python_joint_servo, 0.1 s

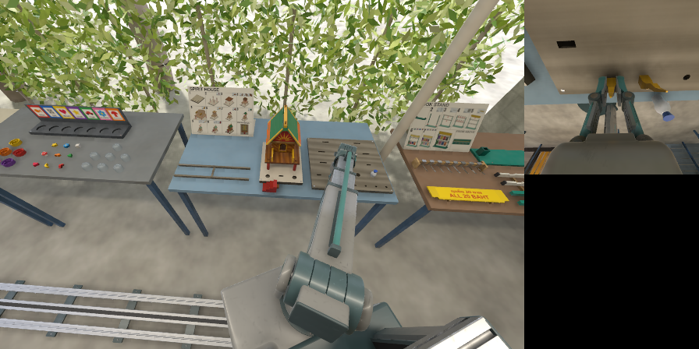R joints 44 75 92 92 0 -75 -20, 497 -432 23, 0 0 -100, -41 -91 0, 14. Torso joints 707. Base. Camera 25 144 909, 58 -21 -79, -34 -94 0
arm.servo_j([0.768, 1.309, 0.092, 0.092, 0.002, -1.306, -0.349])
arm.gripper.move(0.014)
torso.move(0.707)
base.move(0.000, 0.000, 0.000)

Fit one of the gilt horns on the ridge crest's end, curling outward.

arm.servo_j([0.766, 1.343, 0.089, 0.089, 0.002, -1.340, -0.346])
arm.gripper.move(0.000)
